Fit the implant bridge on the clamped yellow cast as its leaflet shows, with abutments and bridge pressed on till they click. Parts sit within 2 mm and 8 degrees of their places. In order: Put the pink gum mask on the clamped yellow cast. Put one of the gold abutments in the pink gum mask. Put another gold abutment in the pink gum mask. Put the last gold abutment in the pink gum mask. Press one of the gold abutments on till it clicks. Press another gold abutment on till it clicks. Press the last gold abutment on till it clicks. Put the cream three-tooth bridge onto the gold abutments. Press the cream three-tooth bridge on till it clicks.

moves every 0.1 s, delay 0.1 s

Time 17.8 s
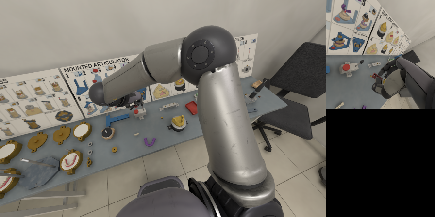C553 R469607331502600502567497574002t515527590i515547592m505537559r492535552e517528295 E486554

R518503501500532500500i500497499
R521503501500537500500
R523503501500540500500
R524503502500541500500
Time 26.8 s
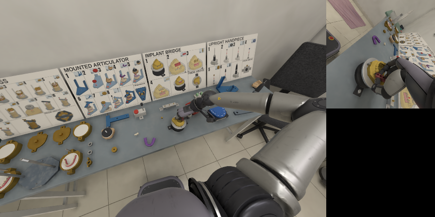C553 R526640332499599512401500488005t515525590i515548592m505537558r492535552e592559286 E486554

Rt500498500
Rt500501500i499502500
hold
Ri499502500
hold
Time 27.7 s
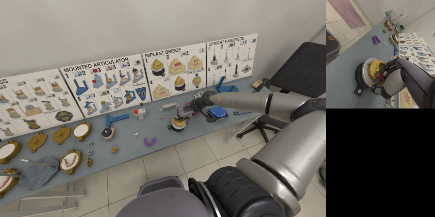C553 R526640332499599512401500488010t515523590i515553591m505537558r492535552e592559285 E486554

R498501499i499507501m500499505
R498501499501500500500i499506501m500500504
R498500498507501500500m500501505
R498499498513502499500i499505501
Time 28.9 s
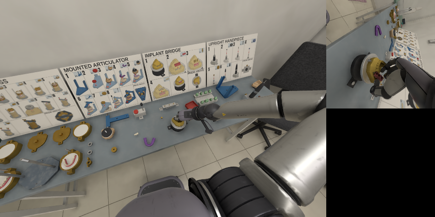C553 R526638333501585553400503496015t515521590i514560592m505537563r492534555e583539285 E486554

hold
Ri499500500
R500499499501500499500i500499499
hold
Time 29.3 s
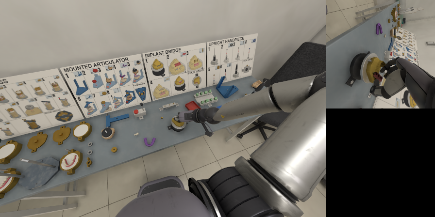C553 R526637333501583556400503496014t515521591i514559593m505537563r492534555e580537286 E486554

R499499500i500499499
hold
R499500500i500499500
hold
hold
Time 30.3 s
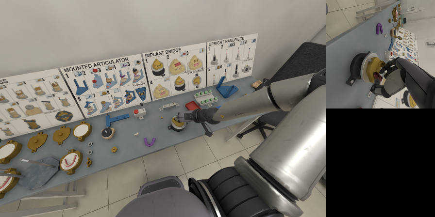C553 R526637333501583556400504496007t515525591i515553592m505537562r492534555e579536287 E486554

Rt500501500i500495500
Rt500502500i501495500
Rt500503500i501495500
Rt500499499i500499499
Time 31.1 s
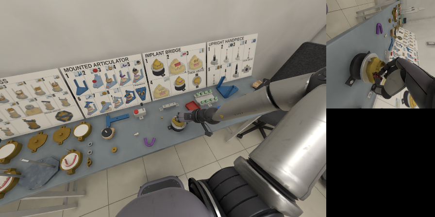C553 R526637333501583556400504496005t515525590i515548591m506537562r492534554e579536287 E486554

hold
Rt500502499m500500499
R499499500i500498499
R499497500499500500500t500503499r500500499
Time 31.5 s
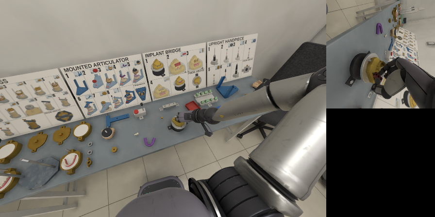C553 R526637333501583556400504496004t515526591i515548592m506537561r492534554e579536287 E486554

R499496500495500501500m500500499
R499495500490501501500
R499496500485502501500t500502499e553556472
R500496501481503501500e546561476
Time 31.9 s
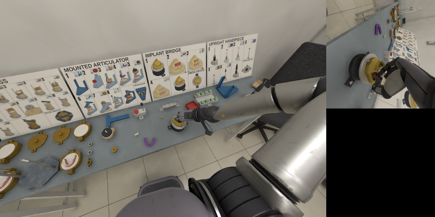C553 R526637333501586550400503496003t514526591i515547592m506537560r492534553e589544281 E486554

R500496501479503501500e529551487
R500496500478503501500e511531499
R499497500478503501500e501517507
R499498500478503501500
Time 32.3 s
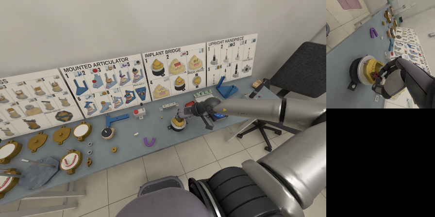C553 R526636332501596529400501500003t514527590i515547592m506537560r492534553e596557279 E486554

R499498500481503502500
hold
hold
R498499499498500500500
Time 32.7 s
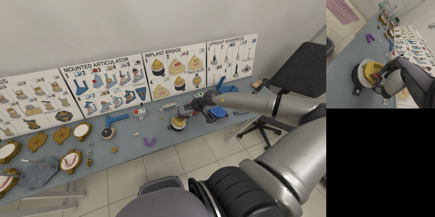C553 R526636332500599510400500503003t514527590i515547592m506537560r492534553e595558282 E486554

hold
hold
hold
hold
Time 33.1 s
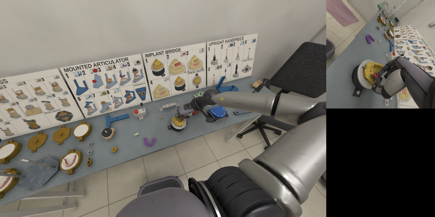C553 R526636332500600508400500503003t514527590i515547592m506537560r492534553e594558282 E486554

R500501500
R500503500501499500500
R499503499
R499502498500499500500
R499502498
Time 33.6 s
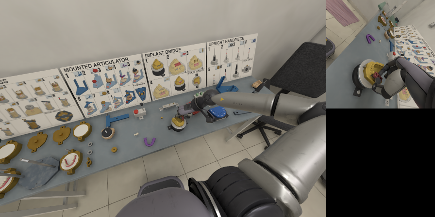C553 R526636332500600509400500502003t514527590i515547592m506537560r492534553e594558283 E486554

R499502499498500500500
R499503500495500500500
R499503500493500500500
R499504500494500500500
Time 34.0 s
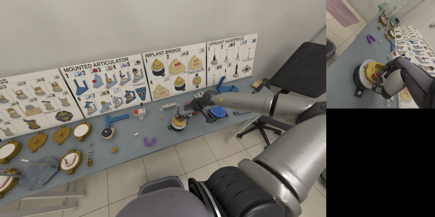C553 R526637331500600507400500502003t514527590i515547592m506537560r492534553e594559283 E486554

R499504500495500500500
R499504500
R500503500
R500503500
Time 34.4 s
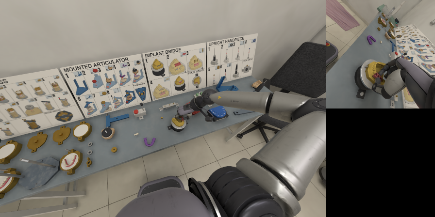C553 R526639331500600500400500501003t514527590i515547592m506537560r492534553e592559286 E486554

hold
R499502500
hold
hold
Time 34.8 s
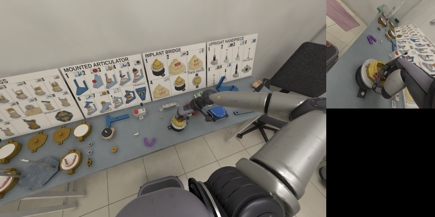C553 R526640332500600500400500501003t514527590i515547592m506537560r492534553e592559286 E486554

hold
Rt500501500
Ri500499500
Rt500499500i500501500
Rt500498500i500502500
Rt500496500i500504500
Rt500496500
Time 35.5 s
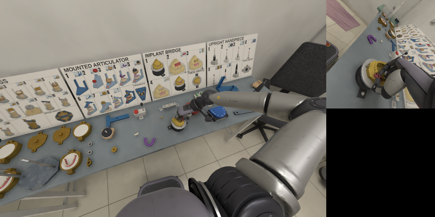C553 R526640332500600500400500501005t514525590i515549592m506537560r492534553e592559286 E486554

R499499499t500499500i499505500m500500501r500500501
Rt500501500m500500502
Rt500502500r500500502
hold
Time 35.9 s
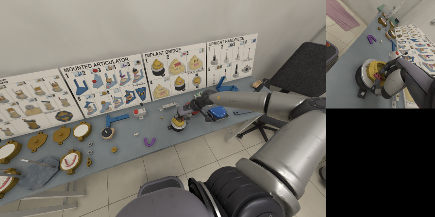C553 R526640331500600500400500501009t514524590i514554592m506537561r492534554e592559286 E486554

hold
R499493500t500501500i500498499
R499486501t501505498i501494497m500500499r500500499
R498476506t500501499i500498499m500500501r499500500
R496470514500500501500t501505498i501496498m500500499r500500499
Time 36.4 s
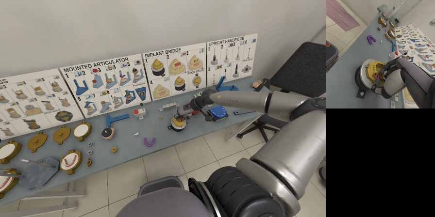C553 R526637332500600500400500501005t515527590i515551590m506537561r492534555e592558285 E486554

R492471531500501502500t500500501i500501501m500500501r500500501
R488478546500501503500t500501500i500498500r500500501
R485487558500501503500t499498502i499502502
R482495562501500503500t500499501e466514539
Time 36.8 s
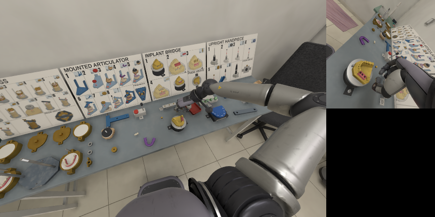C553 R524629340498600500400498502003t515528590i515551591m506537562r492534555e589556289 E486554

R482503562501500503500e466527538
R483512559501501504500e466537535
R487524548e469540528
R491533534501501503500e475542521
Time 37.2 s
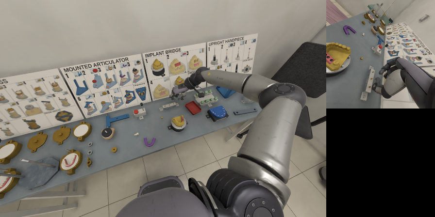C553 R518630363494600500400494502005t515527590i515552592m506537562r492534556e574566304 E486554

R495535519501501502500
R499530508e491529506
R500519502e498520501
Re501511499
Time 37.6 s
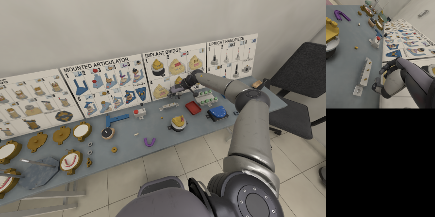C553 R516640369492600500400492503005t515527590i515552592m506537562r492534556e570574307 E486554

hold
hold
hold
R499499499
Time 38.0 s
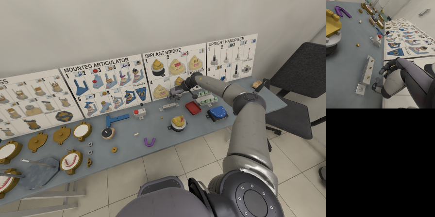C553 R516643370492600501400492503005t515527590i515552592m506537562r492534556e570577307 E486554

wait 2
R499507495
R499515492
R500518491
R500516494
R499511497
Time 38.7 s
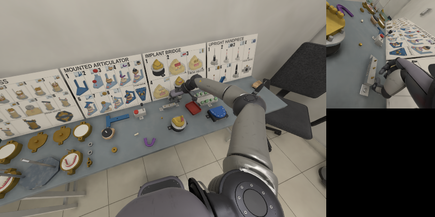C553 R516647368492600501400492503005t515527590i515552592m506537562r492534556e571579307 E486554

R499509499
hold
hold
hold
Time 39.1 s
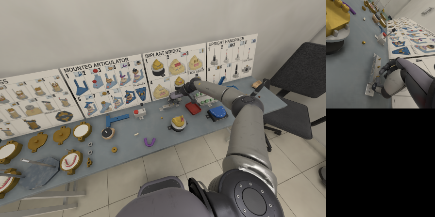C553 R516650368492600501400492503005t515527590i515552592m506537562r492534556e570580307 E486554

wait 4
Rt500505500i501495500
hold
Ri501495500
Rt500503500i501495500
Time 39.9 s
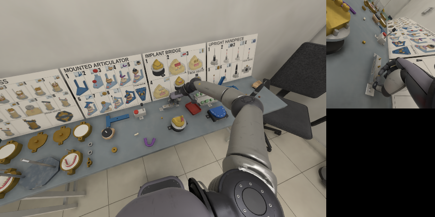C553 R516650368492600501400492503000t515531590i516547592m506537562r492534556e570580307 E486554

Rt499500500i501495499
Rt500498499i500500499r500500499
Rm500500499
Rt501501499i500500499
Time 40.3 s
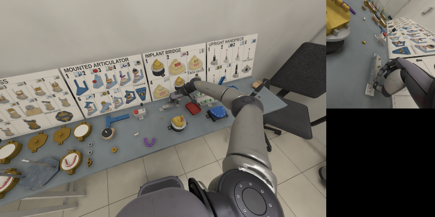C553 R516650368492600501400492503000t514530590i516545592m506537562r492534555e570580307 E486554

Rt500502500r500500499
Ri500498500
hold
hold
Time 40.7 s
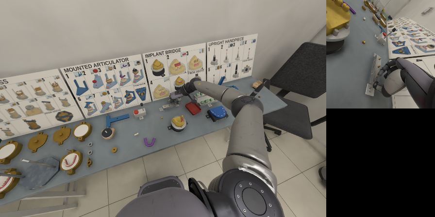C553 R516650368492600501400492503000t515531590i516545592m506537561r492534554e570580307 E486554

Rm500500499
hold
hold
R500496499
R500493498
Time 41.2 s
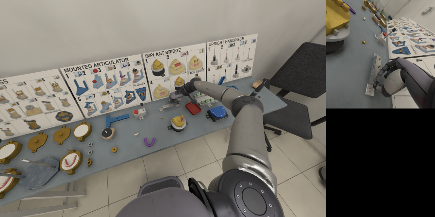C553 R516650368492600501400492503000t514531590i516545592m506537561r492534554e570580307 E486554

R499486498
R499478498
R500464494
R503454488
